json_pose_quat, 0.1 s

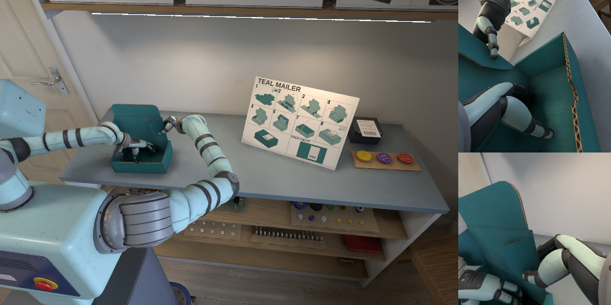R 579 -49 122, -19 80 -57, 97 24 0, 7, tips 13 22 104, 18 43 105, 4 42 105. L 514 25 15, -1 0 -100, -70 72 0, 70, tips 13 -6 107, 18 -90 104, 3 -87 106. Base. Camera -207 -455 820, 70 10 -71, 13 -99 -1
{"right": {"position": [0.579, -0.049, 0.122], "rotation": [0.363, -0.546, -0.698, -0.287], "gripper": 0.007, "thumb": [0.013, 0.022, 0.104], "index": [0.018, 0.043, 0.105], "middle": [0.004, 0.042, 0.105]}, "left": {"position": [0.514, 0.025, 0.015], "rotation": [0.002, 0.377, -0.926, -0.001], "gripper": 0.070, "thumb": [0.013, -0.006, 0.107], "index": [0.018, -0.090, 0.104], "middle": [0.003, -0.087, 0.106]}, "base": [0.000, 0.000, 0.000]}

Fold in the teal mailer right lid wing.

{"right": {"position": [0.578, -0.055, 0.121], "rotation": [0.364, -0.546, -0.698, -0.286], "gripper": 0.013, "thumb": [0.013, 0.018, 0.103], "index": [0.018, 0.050, 0.105], "middle": [0.004, 0.049, 0.105]}, "left": {"position": [0.513, 0.028, 0.001], "rotation": [0.001, 0.377, -0.926, 0.003], "gripper": 0.081, "thumb": [0.013, 0.018, 0.100], "middle": [0.003, -0.102, 0.103]}}
